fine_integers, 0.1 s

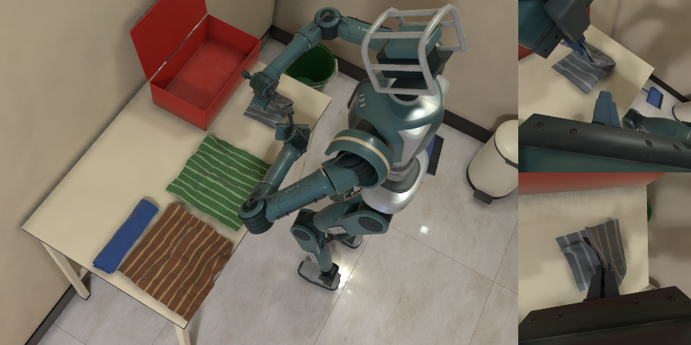R 446 -32 82, 2 -41 -91, 2 -91 41, 3. L 330 27 91, 37 -65 -67, -87 -50 0, 0. Base. Camera -19 1072 1758, 18 -44 -88, -86 -50 7
44637,-3222,8212,27192,389,186,310,33001,2713,9065,22040,-12763,9902,0,0,0,0

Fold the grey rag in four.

44644,-2754,7702,26997,390,178,603,33001,2713,9065,22036,-12768,9902,0,5,3,0
